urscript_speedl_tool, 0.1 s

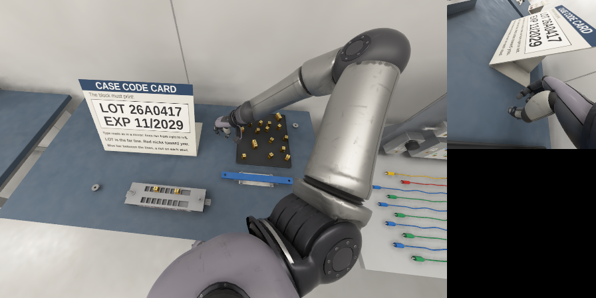R -6 559 397, 1 100 0, -88 1 48, 10, tips 13 23 105, 13 56 106, 5 36 62, -8 34 55. Base. Head -25 59. Camera 645, 0 86 51, 100 0 0

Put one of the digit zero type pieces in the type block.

speedl(in_tool([-0.211, -0.028, 0.025, -0.03, 0.01, 1.25]), a=5)
rq_move(223)
set_thumb([0.000, 0.000, 0.000])
set_index([0.000, 0.000, 0.000])
set_middle([0.000, 0.000, 0.000])
set_ring([0.000, 0.000, 0.000])
set_base([0.000, 0.000, 0.00])
set_head([0.00, 0.00])
